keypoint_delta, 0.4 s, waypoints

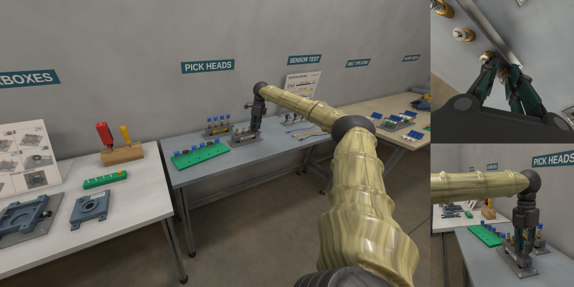R 253 474 909, 0 100 1, 55 0 84, 25. Camera 1425, 0 55 83, 100 0 0

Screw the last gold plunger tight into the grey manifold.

R506504503500501499500501499
